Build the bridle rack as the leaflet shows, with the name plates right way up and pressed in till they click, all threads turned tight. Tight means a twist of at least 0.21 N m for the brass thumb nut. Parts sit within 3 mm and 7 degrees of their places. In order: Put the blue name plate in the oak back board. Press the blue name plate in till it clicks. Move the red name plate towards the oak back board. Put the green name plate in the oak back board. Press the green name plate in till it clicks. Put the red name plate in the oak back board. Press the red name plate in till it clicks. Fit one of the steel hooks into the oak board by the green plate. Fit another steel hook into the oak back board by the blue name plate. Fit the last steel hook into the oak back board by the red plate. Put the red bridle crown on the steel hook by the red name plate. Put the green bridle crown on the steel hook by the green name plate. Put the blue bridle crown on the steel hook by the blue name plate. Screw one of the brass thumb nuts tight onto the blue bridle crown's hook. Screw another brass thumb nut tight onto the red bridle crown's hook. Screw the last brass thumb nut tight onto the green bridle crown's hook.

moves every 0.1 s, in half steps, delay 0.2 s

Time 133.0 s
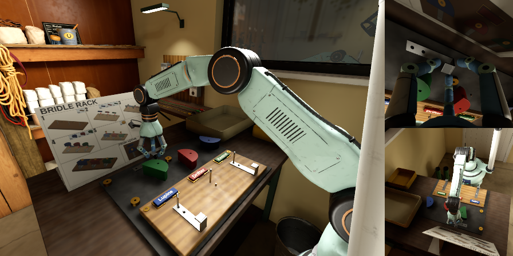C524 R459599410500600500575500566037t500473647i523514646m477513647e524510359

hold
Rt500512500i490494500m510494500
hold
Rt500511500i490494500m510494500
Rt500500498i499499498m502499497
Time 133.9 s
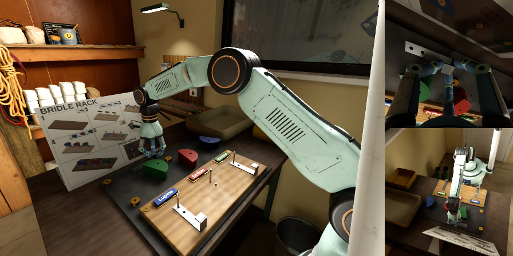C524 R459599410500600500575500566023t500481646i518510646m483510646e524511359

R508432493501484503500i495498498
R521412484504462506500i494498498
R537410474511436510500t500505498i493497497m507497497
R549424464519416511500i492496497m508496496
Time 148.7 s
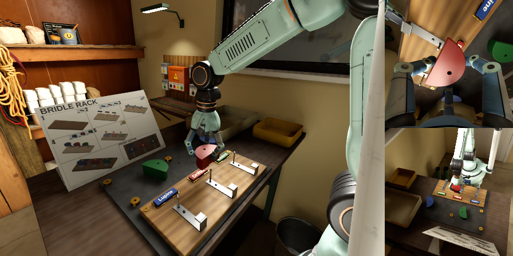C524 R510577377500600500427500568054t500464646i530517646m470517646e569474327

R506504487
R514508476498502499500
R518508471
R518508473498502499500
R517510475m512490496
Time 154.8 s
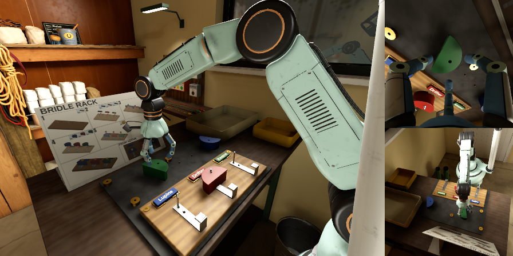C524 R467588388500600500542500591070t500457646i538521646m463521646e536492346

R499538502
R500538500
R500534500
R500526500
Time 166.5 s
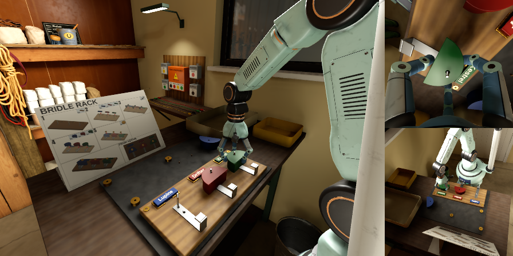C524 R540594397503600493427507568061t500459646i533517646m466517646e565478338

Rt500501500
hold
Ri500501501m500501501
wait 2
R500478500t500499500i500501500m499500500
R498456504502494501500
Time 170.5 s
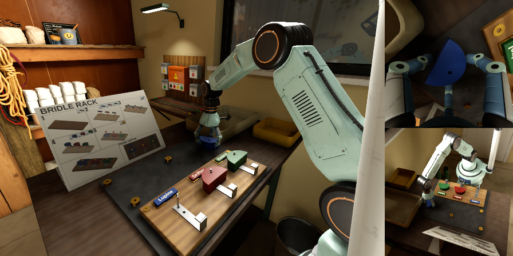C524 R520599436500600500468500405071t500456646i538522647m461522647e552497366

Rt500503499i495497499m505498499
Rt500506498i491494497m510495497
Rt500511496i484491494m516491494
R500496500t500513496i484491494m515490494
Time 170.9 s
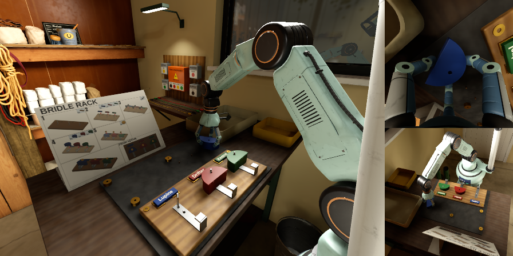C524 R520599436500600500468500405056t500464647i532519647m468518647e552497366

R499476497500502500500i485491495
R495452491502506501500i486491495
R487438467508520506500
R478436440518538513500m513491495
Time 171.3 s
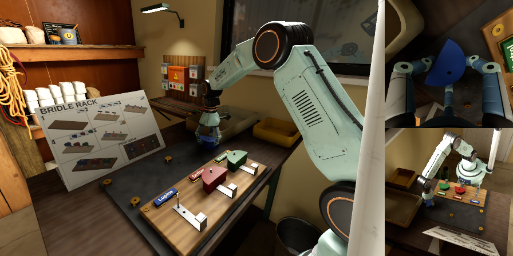C524 R520597436500600500467500406053t500464646i530518646m470517646e552496365

R470444416524552523500
R465456403525560530500
R462470399522562537500
R462478399515562543500
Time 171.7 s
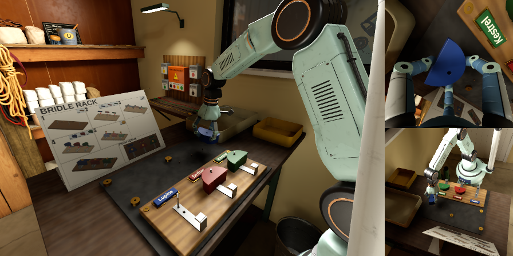C524 R515584425492599513444506417053t500464646i530518646m470517646e558484349

R461482397501562543500
R461484398490560539500i487490495m513490495
R460488400476560531500
R457490401464560518500
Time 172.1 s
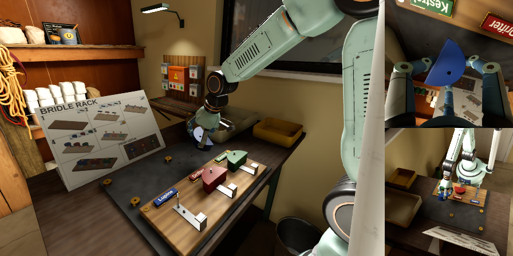C524 R506579404474591532413492452053t500464646i530518646m470517646e569474327

R455492400456562508500
R454494402454564498500
R454496402454566489500
R454498402460564483500t500513496m512489495
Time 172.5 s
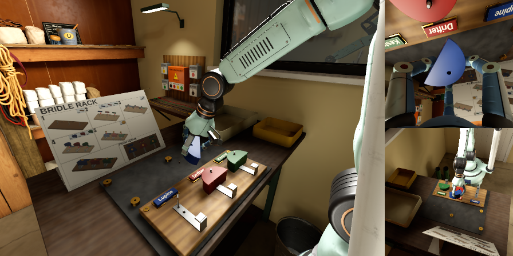C524 R497576382473593525404473499053t500464646i530517646m470517646e574473323

R458498408468562480500
R462498419477556480500
R470500439486542484500
R481502457492530489500
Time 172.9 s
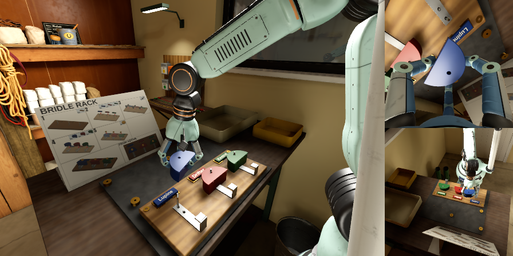C524 R488576360491599507414489550053t500464646i529517646m470516646e567475327

R491504478494516495500
R496508494i488490495
hold
R500502500
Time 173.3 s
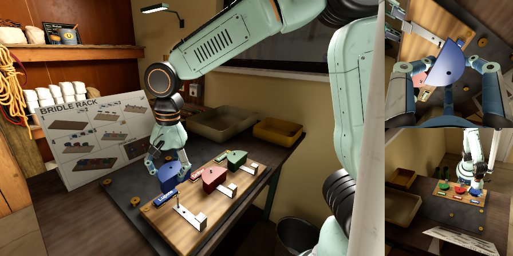C524 R484576350500600500428500569053t500463646i529517646m470516646e560476329

R500500500
hold
Ri489490496
R500500500
hold
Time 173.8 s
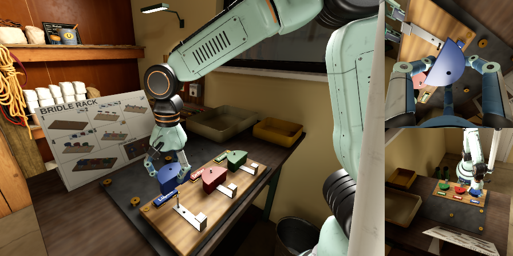C524 R484577350500600500428500569053t500463646i529517646m470516646e559477329

hold
R506504487498500499500
R514506476497500496500i489490496m511489495
R517506470495498496500
R516508472493498496500
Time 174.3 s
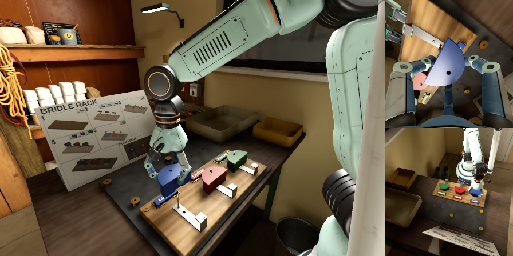C524 R485578349500600499428501569054t500463646i530516646m470516646e560476329

R514510476493500496500
R512512479495500497500
R507510490
R504510500
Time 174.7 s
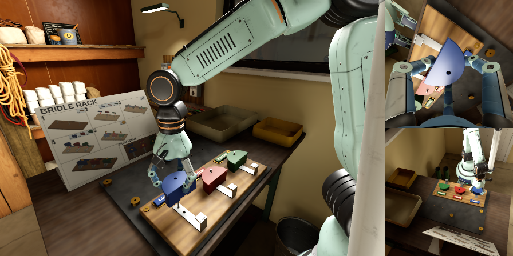C524 R488580343503600495427506568054t500463646i530516646m470516646e561476328

R503510504
R500508500
R500504500
R500502500
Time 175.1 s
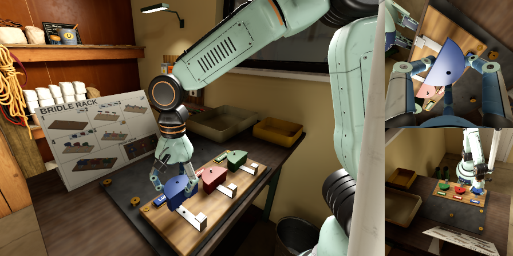C524 R489582342503600494427507568054t500463646i530516646m470516646e560476328

hold
Ri490489496m511490496
R500504500
R500518500
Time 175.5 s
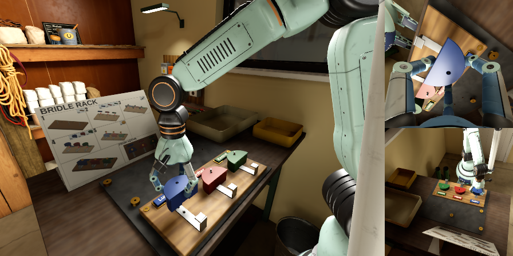C524 R489582342503600494427506568054t500463646i530516646m470515646e560476328

R500532500
R500540500
R501540498
R500532500
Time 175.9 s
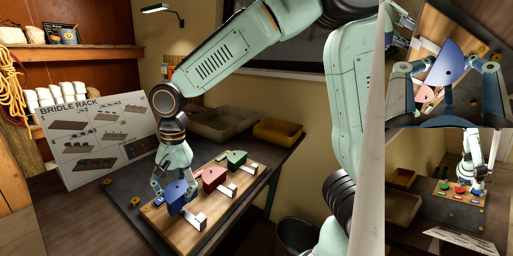C524 R489587342503600494427506568054t500463646i530516646m470515646e558477329

R500522500
R501516498
R501510498m510490497
R500506500
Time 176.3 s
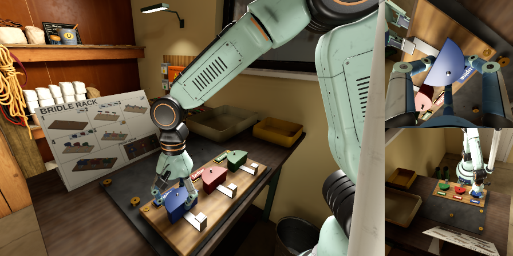C524 R489594342503600494427507568054t500463646i530516646m470515646e554478330

hold
hold
hold
Rt500511497i493492497m508492497
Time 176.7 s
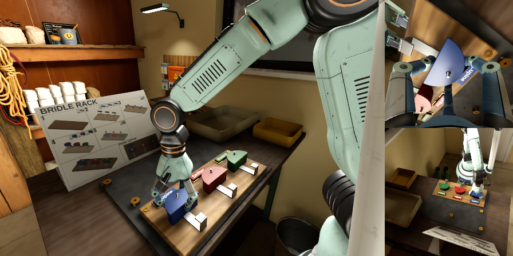C524 R489595342503600494427506568054t500463646i530516646m470515646e554479330

Rt500504499i498497499m503497499
Rt500499500i501500500m499500500
Rt500497500i503501500m497501500
Rt500495500i504502500m496502500
Rt500495500i507504500m494505500
Rt500498500i505504500
hold
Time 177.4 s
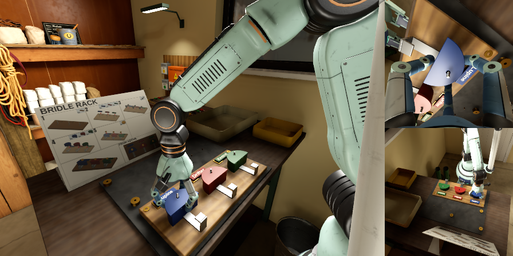C524 R489595342503600494427506568060t500459646i533517646m467517646e554479330

R500498500i501502501
R500486500m500501501
R500474500
R500468500
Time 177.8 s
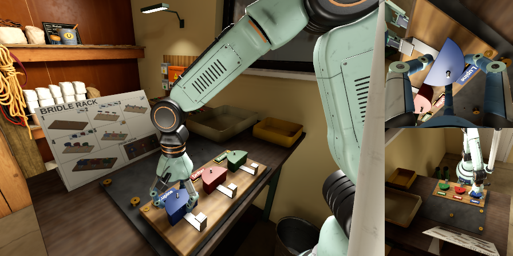C524 R489595342503600494427507568070t500457646i537521646m463521646e554478330

R500468500
R500478500
R500488500
hold
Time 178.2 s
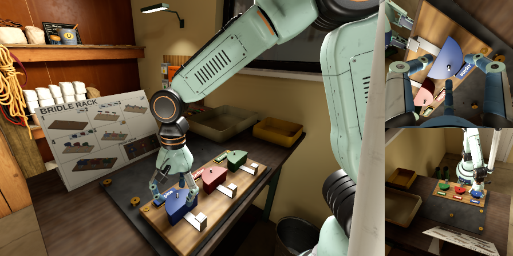C524 R489588342503600494427506568070t500457646i538522647m463522647e557477329

hold
hold
R490480502500488500500t500512500i490494500m511494500
R475464506500472500500
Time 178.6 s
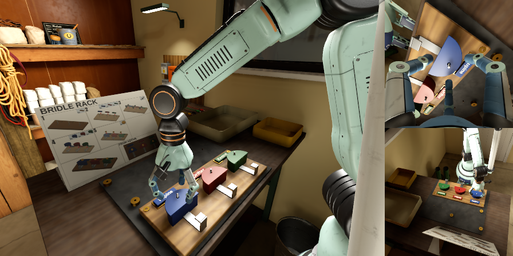C524 R489587342503600494427506568070t500457646i538522647m463522647e558477329

R449472513500444504500t500512500i489494500m511493500
R426492520501418507500t500502500i497498499m503498499
R416510521504406506500t500506498i491495497m509495497
R416522521504406506500t500502500i497499499m503498499
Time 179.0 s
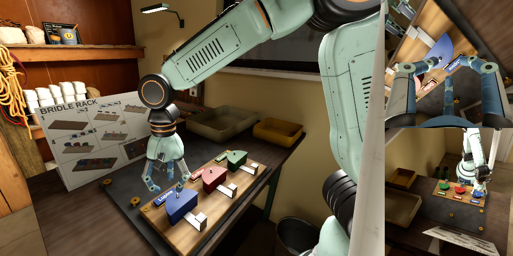C524 R481581344503600495410505543045t500469646i527516647m473515647e556478329

R419528521502408505500t500507499i492496498m509495498
R424530519502414505500t500501501i500500501m499500501
R441526516503432504500t500502500i497498500m503498500
R459520511503452504500t500498501i503501502m496502502
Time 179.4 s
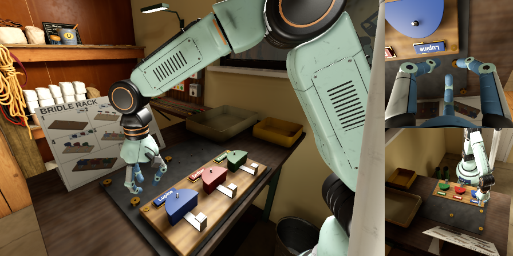C524 R463586349502600498403501475033t500474646i521513645m480512645e541484332

R479514506503476504500i502501501
R493510501m497502501
R501506498
R501504498500500500500
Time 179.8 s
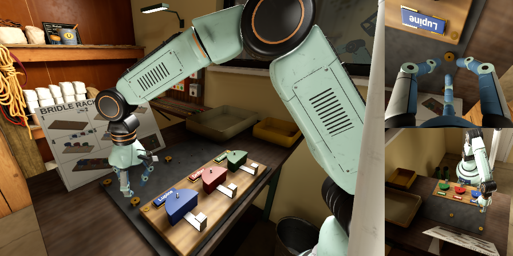C524 R456590351500600500415500448036t500473646i523513646m477513647e532490334

R500502500
hold
hold
R500518500
R500536500
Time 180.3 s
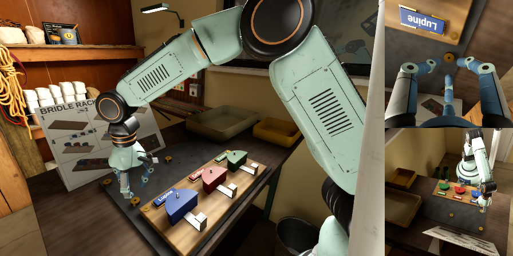C524 R456591351500600500415500448038t500473647i523513646m477514647e532490334

R500544500
R502542501
R502538501
R500530500
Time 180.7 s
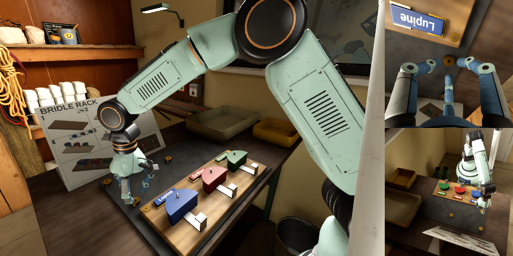C524 R456597351500600500415500448038t500473647i523513646m477514647e530492335

R500518500
hold
hold
hold
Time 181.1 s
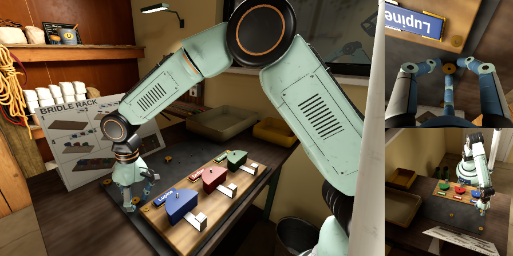C524 R456604351500600500415500448038t500473647i523513646m477514647e527494335

Rt500511500i491495500m505497500
hold
Rt500505500i496498500m505497500
Rt500501500m505497500
Rt500502499i498499499m502499499
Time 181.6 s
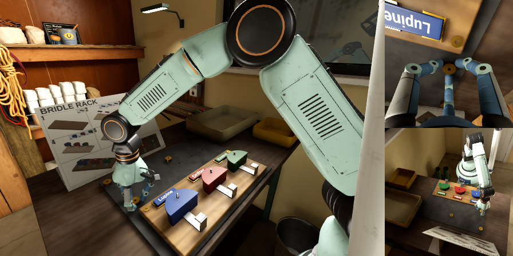C524 R456604351500600500415500448026t500481647i518511647m479512647e527494335

Rt500506498i494496497m505497497
Rt500509496i489494495m509495495
Ri489493495m510494495
R500486500t500506498i492495497m507496497
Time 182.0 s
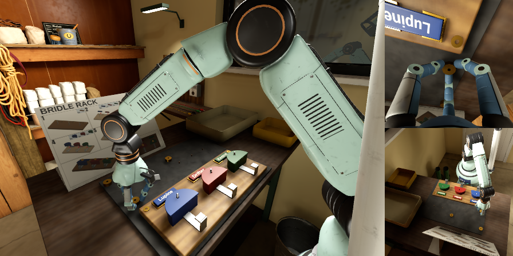C524 R456604351500600500415500448023t500482647i517510646m482510646e527494335

R501460498500498500500t500506498m508496497
R511436496500478500500
R528420493500446500500
R543424490500420500500t500507497i491495496m509495496
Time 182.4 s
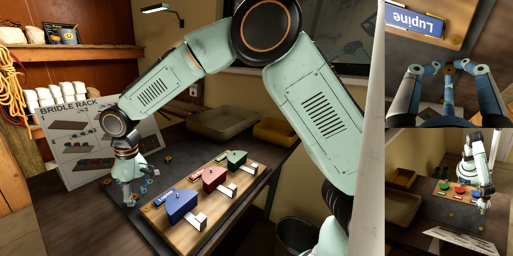C524 R456598351500600500416500446022t500482647i516510646m482510646e529492335

R553442488500404500500t500508496i489494495m510494495
R555462487499398497500t500509496i488494494m511493495
R554474486499396497500
R554480486501394498500
